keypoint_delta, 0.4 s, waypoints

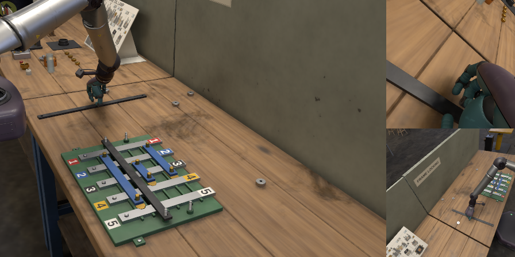R -348 693 1545, 0 100 0, -57 0 82, 18, tips 17 24 106, 17 70 107, 7 44 75, -10 40 66, -21 39 59. Base. Camera 702, 2 45 89, 100 -5 0

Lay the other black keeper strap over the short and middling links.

R501517499501499497496499504t500500500i500501500m500500500r500500500l501500500
